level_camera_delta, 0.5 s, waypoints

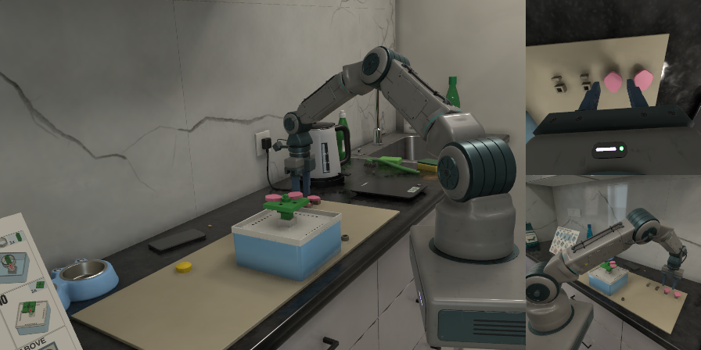R 91 446 1483, 0 100 -1, 59 0 81, 47. Base. Camera 506, -2 25 97, 100 7 0

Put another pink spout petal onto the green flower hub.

R501525500500500500500 B500500500
